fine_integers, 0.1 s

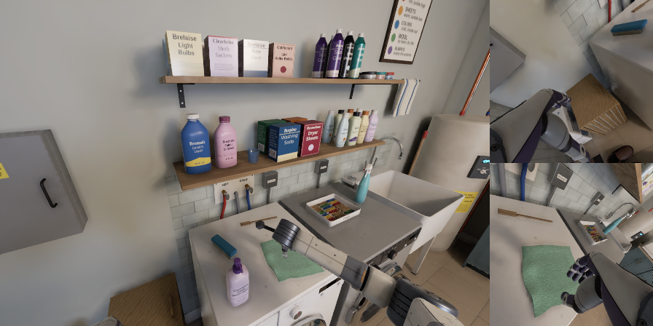R 546 -447 973, 2 -3 -100, 54 -84 4, 30, tips 15 24 124, 21 70 125, 4 69 125, -13 70 122, -27 72 110. L 482 137 990, 0 -1 -100, -100 3 0, 96, tips 15 12 123, 21 -106 124, 4 -106 125, -13 -107 122, -28 -104 102. Base. Head -27 23. Camera 132 -42 1597, 82 -42 -39, -45 -89 0
54619,-44679,97316,29811,8786,192,3033,1475,2410,12420,2108,6955,12505,414,6933,12530,-1252,6972,12173,-2729,7155,10958,48237,13662,98954,21893,-22454,61,9600,1502,1198,12309,2112,-10565,12424,399,-10619,12530,-1257,-10690,12154,-2817,-10436,10223,0,0,0,-4711,4035

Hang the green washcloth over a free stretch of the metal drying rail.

54619,-44678,95416,29811,8786,192,3088,1472,2374,12461,2192,6964,12583,434,6889,12587,-1250,7001,12119,-2734,7171,10959,48259,13652,98988,21892,-22456,67,9600,1502,1198,12309,2112,-10565,12424,399,-10619,12530,-1257,-10690,12154,-2817,-10436,10223,0,1,0,-4688,4049
